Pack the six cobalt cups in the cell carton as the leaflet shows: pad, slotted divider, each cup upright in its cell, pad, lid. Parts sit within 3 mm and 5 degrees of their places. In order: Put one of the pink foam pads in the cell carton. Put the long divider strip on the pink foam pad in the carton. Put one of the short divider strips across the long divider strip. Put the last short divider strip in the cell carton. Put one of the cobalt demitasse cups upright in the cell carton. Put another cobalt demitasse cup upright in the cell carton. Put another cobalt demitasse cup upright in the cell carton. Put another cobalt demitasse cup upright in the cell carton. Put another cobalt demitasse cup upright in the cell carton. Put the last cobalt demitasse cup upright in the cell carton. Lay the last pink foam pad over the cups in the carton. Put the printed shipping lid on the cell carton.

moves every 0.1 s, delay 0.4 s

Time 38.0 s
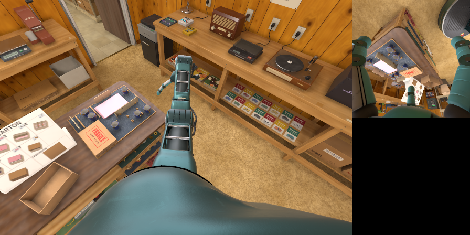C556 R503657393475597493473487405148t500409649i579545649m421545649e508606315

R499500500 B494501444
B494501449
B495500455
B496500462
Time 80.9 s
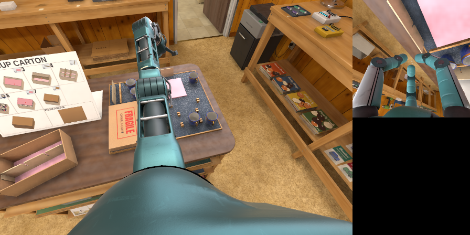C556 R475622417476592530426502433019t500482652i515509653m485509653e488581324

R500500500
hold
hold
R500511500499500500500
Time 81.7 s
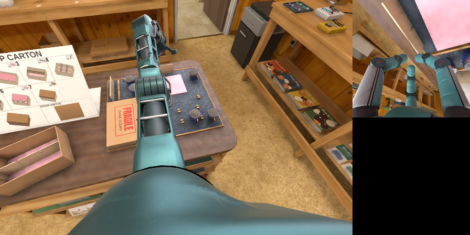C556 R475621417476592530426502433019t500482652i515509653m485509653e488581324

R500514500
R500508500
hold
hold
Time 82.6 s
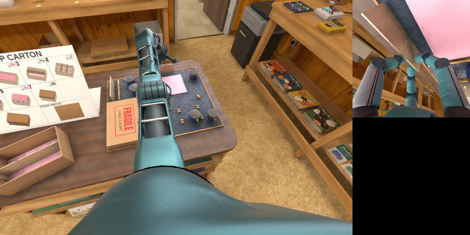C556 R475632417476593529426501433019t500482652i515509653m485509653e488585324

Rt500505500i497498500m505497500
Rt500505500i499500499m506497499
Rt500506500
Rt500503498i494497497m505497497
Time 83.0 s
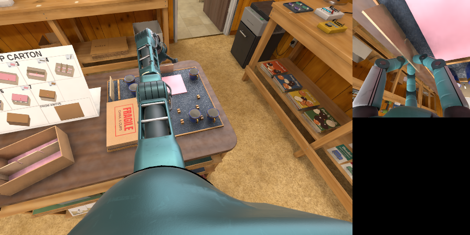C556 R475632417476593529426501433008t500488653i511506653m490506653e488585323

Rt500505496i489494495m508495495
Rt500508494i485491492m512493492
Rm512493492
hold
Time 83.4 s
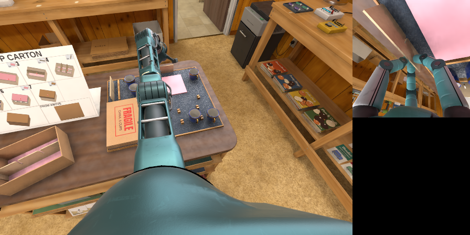C556 R476632417476593529426501433003t500492654i512507654m493504654e488584324

Ri486492492
hold
hold
R498486498
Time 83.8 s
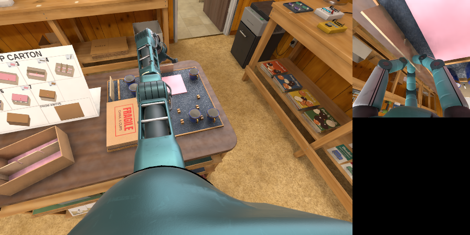C556 R475632417476593529426501433001t500492652i510506653m494503653e488585324

R495473495501499499500
R487471485503495497500
R479476475505492495500
R472478468506490494500
R469478464506489493500
R468479462507488494500
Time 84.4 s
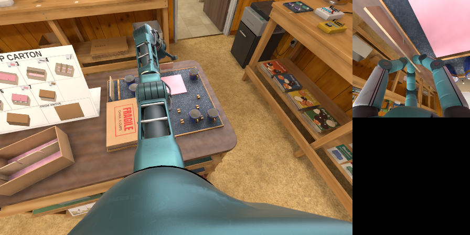C556 R475628416476593529426502433001t500492652i510506653m494503652e487585323

R468480461507487495500
R468481461507487495500
R467481460507486495500
R466483460508485496500
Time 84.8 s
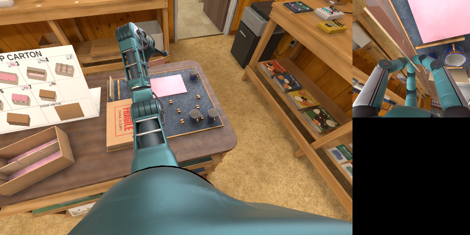C556 R466617405479592534435513425001t500492652i510506653m494503652e481599315

R466485460508485498500
R467487459508485498500
R467488458508484499500
R467490458508484499500
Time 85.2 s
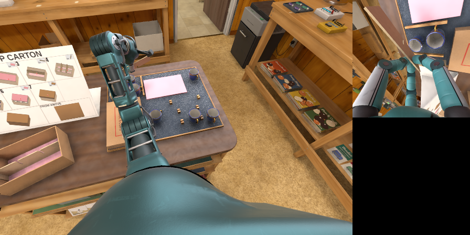C556 R450606386479588542454529416001t500492652i510506653m494503652e473609307

R467491458508484499500
R467492458507483499500
R468493458505483499500
R468494458503483497500
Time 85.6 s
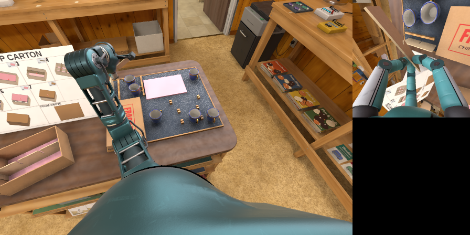C556 R436600369471583548474541413001t500492652i510506653m494503652e467616297

R468495458501483495500
R469495460498483493500
R471497462496483491500
R473499463495484490500
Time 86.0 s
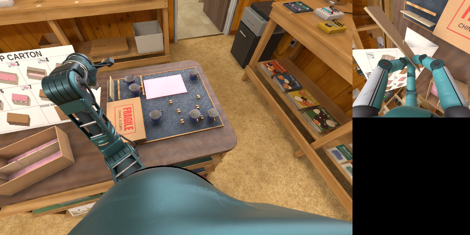C556 R421596350461578548497551414001t500492652i510506653m494503652e462620287

R474499465495485490500
R474500467494486490500
R475502469493486490500
R475503470493486490500
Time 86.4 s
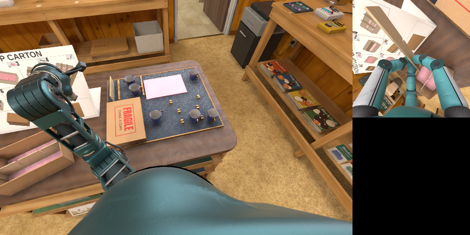C556 R408595332459583537524549416001t500492652i510506653m494503652e453617282

R475504472493486490500
R475505473493486489500
R476506474493487489500
R477507474492487490500
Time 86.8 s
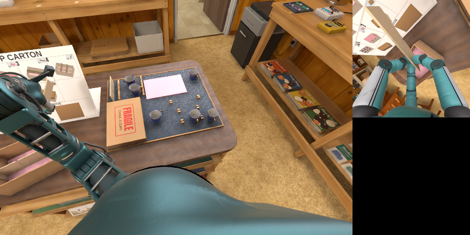C556 R397595317466592521548536420001t500492652i510506653m494503652e444611279

R478508475491488490500
R479510476491488489500
R480511476491489489500
R481511477490490489500
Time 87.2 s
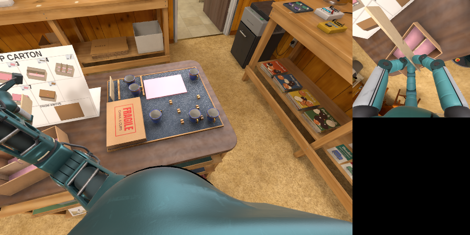C556 R388597306477597507566521428001t500492652i510506653m494503652e437604276

R482512478490490489500
R485511481492491490500
R488508485494493493500
R492505490496495496500
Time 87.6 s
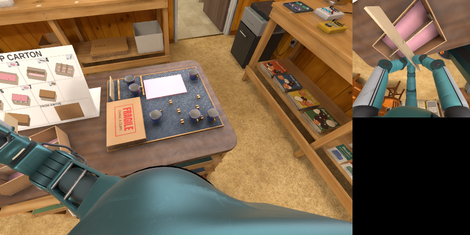C556 R379601294495600492580500441001t500492652i510506653m494503652e431596273

R498502496498498499500
R500500500
hold
hold
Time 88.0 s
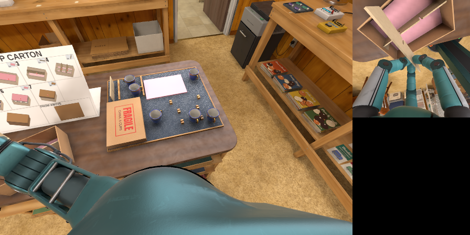C556 R372607284514597479586477455001t500492652i510506653m494503652e427588271

hold
R500506500499501501500
R500512500499502502500
R500514500
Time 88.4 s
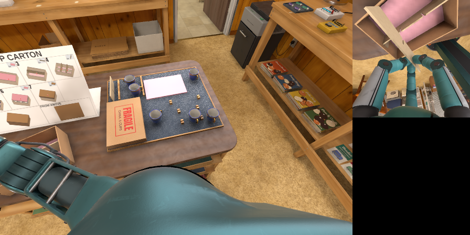C556 R371607283516596477587476457001t500492652i510506653m494503652e426587271

R499511500500501501500
R499509501
R499508501
R500507500501500501500
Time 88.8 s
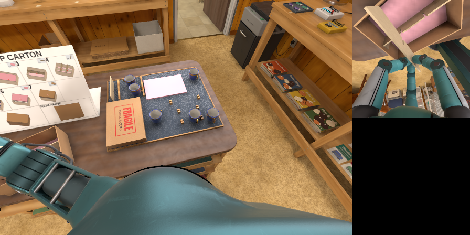C556 R371610283514596476587477456001t500492652i510506653m494503652e427590271

R501506499502500502500
R502506499503500502500
R502507498504500502500
R501509498504500502500
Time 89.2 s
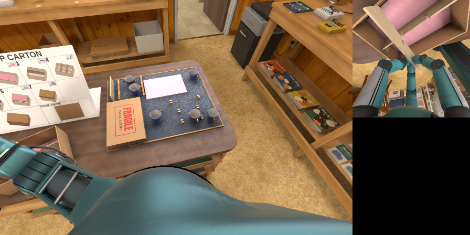C556 R370614284513596476586477455001t500492652i510506653m494503652e429593271

R501509498503500502500
R501511498502500501500
R501512499
R500513500
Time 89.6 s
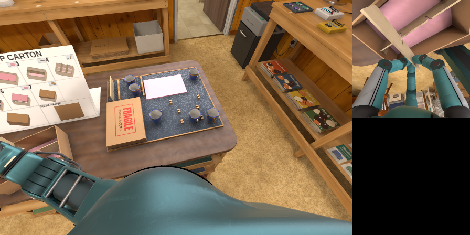C556 R371617283509598481587483454001t500492652i510506653m494503652e430597269

R500512500
R500512500
R500511500
R500513500
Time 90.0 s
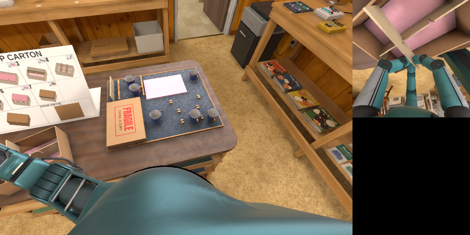C556 R371622282508598484587485454000t500492652i510506653m494503652e432602267

R500516500
R500515500500500499500
R500511500
hold
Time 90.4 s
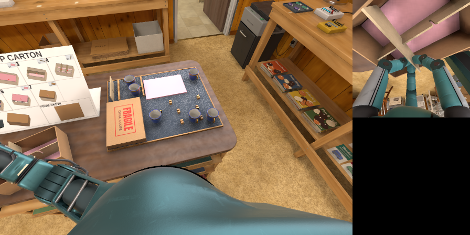C556 R370625283507598484587486454000t500493651i509505653m494503652e432604267

hold
R500505500
R500502500
R499499500500500498500
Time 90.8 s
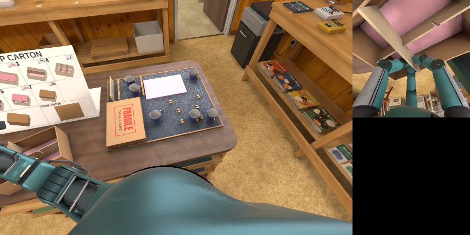C556 R370627283507598484587486454000t500493651i509505653m494503652e433605266

R498497499499500497500
R497496499499501496500
R496495499499501495500
R497497499
R499499500500500499500
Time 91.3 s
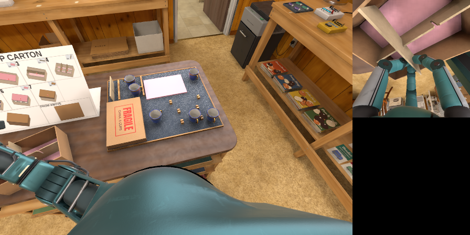C556 R371627282509598484587485454000t500493651i510506653m494503652e433604266

hold
R500499500
hold
hold
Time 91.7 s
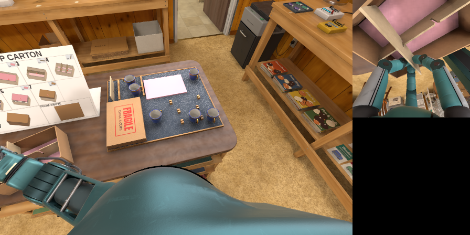C556 R370625282514597483586479453000t500493651i510506653m494503652e430599266

R500503500500500499500
R500506500501500499500
R500507500501500499500
R500508499501500499500
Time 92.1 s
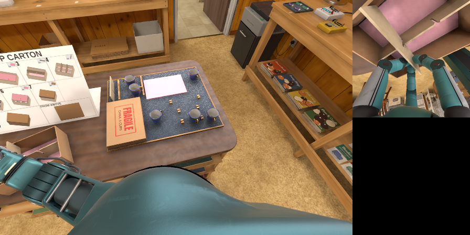C556 R369625282515597483586479453000t500493651i510506653m494503652e430599266

R500509499
R500509500
R500506500
hold
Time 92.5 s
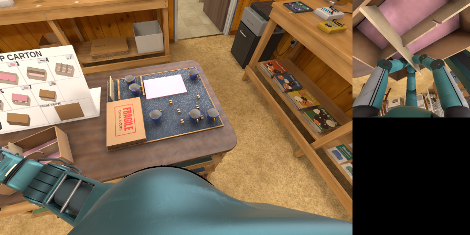C556 R370628282516597484585478453000t500493651i510506653m494503652e430600266

hold
hold
Rt500506497i488493493m509495494
Rt500501499i494496496m503498497
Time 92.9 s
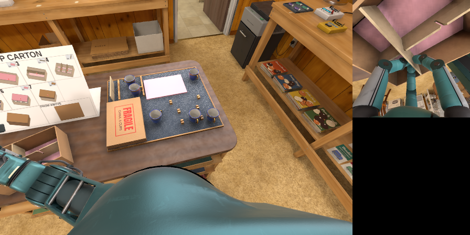C556 R369631282516597484585478453000t500493651i510506653m494503652e431601265

Rt500495501i501500499m495503500
Rt500493501i503502500m493504501
Ri503502499m493504501
Rt500496501m494503501
Rm498501500
Rt500499500
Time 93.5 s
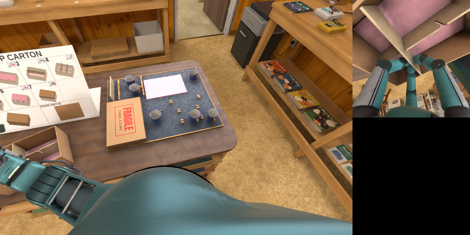C556 R369631282516597484585478453002t500491652i511506653m493504652e431601265

Ri500500501
hold
hold
R500487500t500496500i503502500m496502500
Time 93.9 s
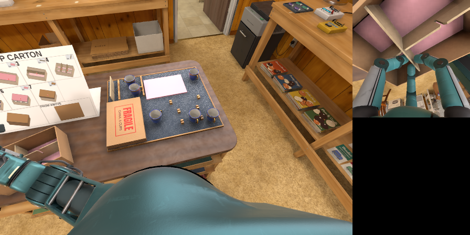C556 R369631282516597484585478453014t500485653i513508652m487508652e431601265

R501474501m495503500
R504468507502503503500m496502500
R508471513505506507500m499501500
R512480518507508510500
R514488522508509511500
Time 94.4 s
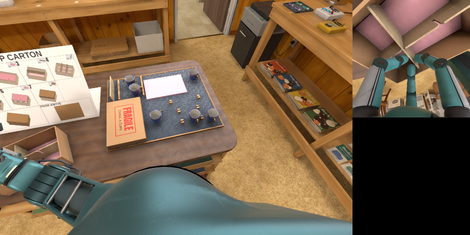C556 R369627282516597484585478453017t500483653i514508653m486508652e431600265

R516493524508510512500
R516494524508511512500
R517495525508511512500
R517495526508511512500
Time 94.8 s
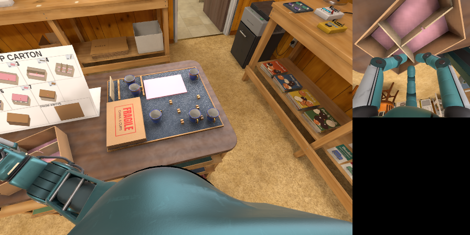C556 R373616288503600491582492444022t500481653i517510653m483510652e431601267

R518496527508512511500
R519497527507512511500
R521497529506513511500
R523497531505513511500
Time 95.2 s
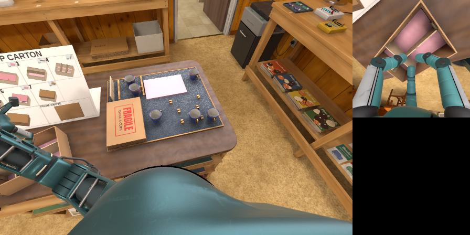C556 R379614299484599504571515431022t500481653i517510653m483510652e438610269

R525498533505514511500
R526499534504515509500
R529499537501517506500
R531499539499518503500
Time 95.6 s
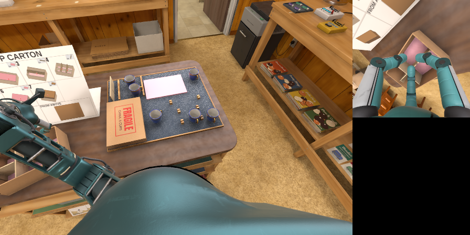C556 R388612312469593518553533422022t500481653i517510653m483510652e446618271

R531500538496517499500
R530501537494517496500
R530501535493517495500
R530502534493516495500
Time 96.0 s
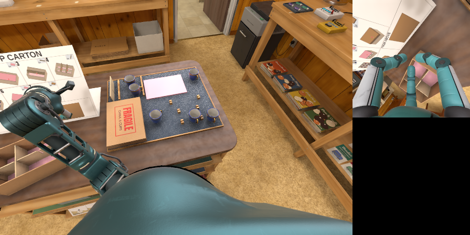C556 R399611328464588529529541413022t500481653i517510653m483510652e454623275

R531503533493516494500
R531504532493516494500
R531505531493516495500
R532507532493516496500
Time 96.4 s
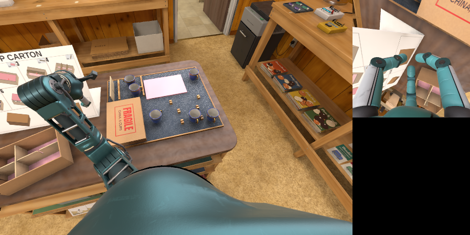C556 R413612344476593529507531405022t500481653i517510653m483510652e456619284

R529507533495515498500
R523506533498513501500
R506504535504508506500
R488502537509502508500
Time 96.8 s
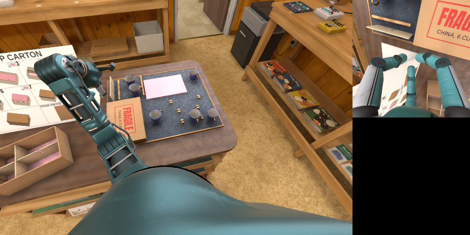C556 R427614358489597522486521403022t500481653i517510653m483510652e458612294

R480503536506500504500
R480506535499500498500
R482507532495500495500
R486507526494500494500
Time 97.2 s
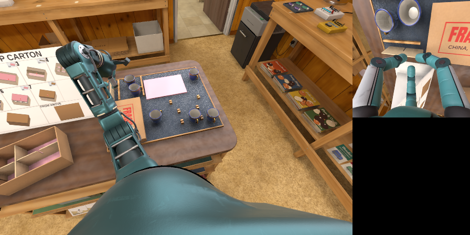C556 R433617373488597524470519406022t500481653i517510653m483510652e462608301

R490505517494500494500
R494502507
hold
hold
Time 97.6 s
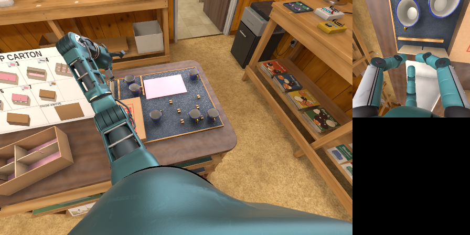C556 R426619386491597522471518406022t500481653i517510653m483510652e459595308

hold
R501510500
R502518500
R502519500
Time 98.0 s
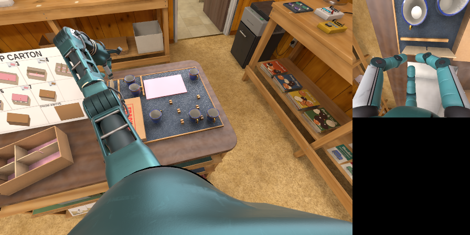C556 R424620391496599516471515405022t500481653i517510653m483510652e457583311

R501515500501500500500
R500513500
R499511500
R500507500
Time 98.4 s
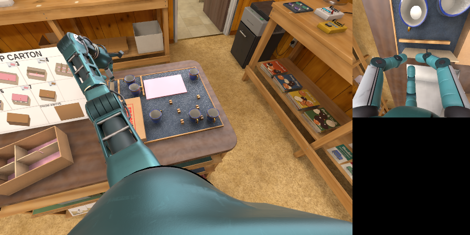C556 R424625391496599517471515405022t500481653i517510653m483510652e457585311

hold
R500500500
hold
Rt500503500i497498500m502499500
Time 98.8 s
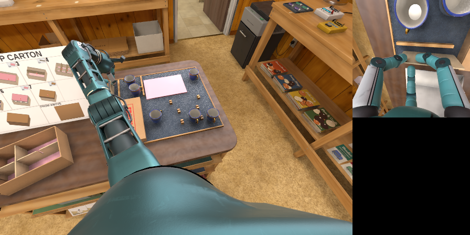C556 R424631391496598517471515405022t500481653i517510653m483510652e458588310

Rt500505500i495497500m504498500
Rt500505500
Rt500505500i495497500m504498500
Rt500505500i495497500m504498500
Rt500505500i495497500m504498500
Rt500505500i495497499m504498500
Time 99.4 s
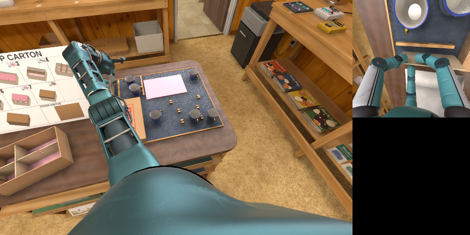C556 R424631391496598517471516405018t500483653i515509653m485509652e458589310

Rt500505500i494497499m501500500
Rt500502499i496498498m503498498
Rt500504497i493496496m508495496
Rt500507495i489494492m512493493
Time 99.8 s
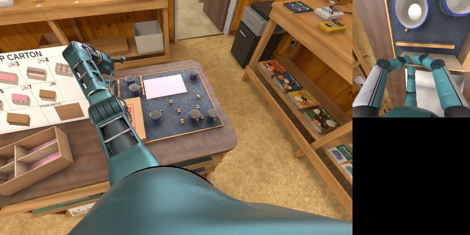C556 R424631391496598517471516405006t500489653i509505653m489507653e458589310

Rt500508495
hold
hold
R500498500
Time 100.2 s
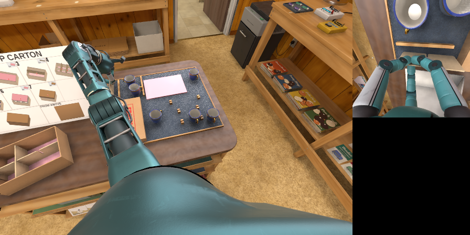C556 R424631391496598517471516405003t500491653i507504653m489506653e458589310

R500495500e500495500
R500490500e500490500
R500485500e500484500
R500480500e500480500
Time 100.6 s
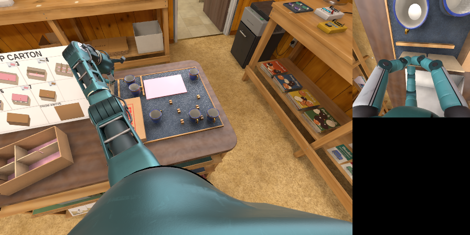C556 R424631391496598517471515405001t500492652i506504652m490506652e458589310

R500475500e500477501
R500472500e500476501
R500475500e500478501
R500479500e500480500
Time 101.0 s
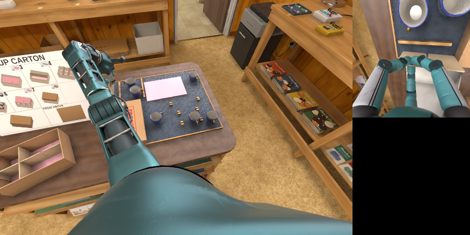C556 R424631391496598517471516405001t500492652i506504652m490506652e458590310

R501482500e500481500
R500481500e500480500
R500481499e500480500
R500479499e500479500
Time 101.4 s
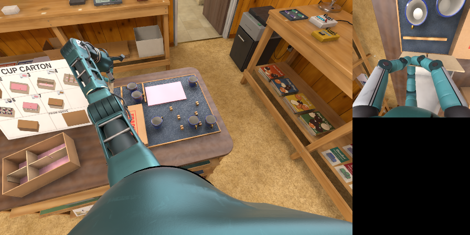C556 R424629391496598517471516405001t500492652i506504652m490506652e457589310

R500478500e500478500
R500479500e500478501
R500479500e500479500
R500479500e500479500
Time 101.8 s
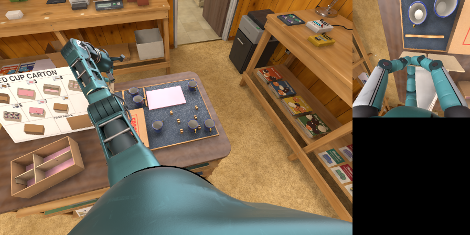C556 R424629391496598517471515405001t500492652i506504652m490506652e458589310

R500479500e500479500
R501479500e500479500
R501478500e500478500
R500478500e500477500
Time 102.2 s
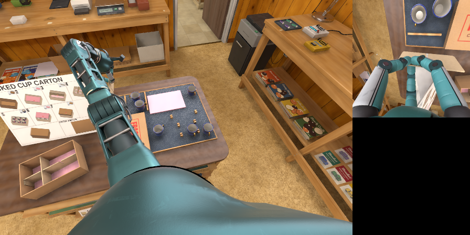C556 R424629391496598517471516405001t500492652i506504652m490506652e457588310

R500478500e500477500
R500478500e500478500
R500481500e500480500
R500486500e500483500
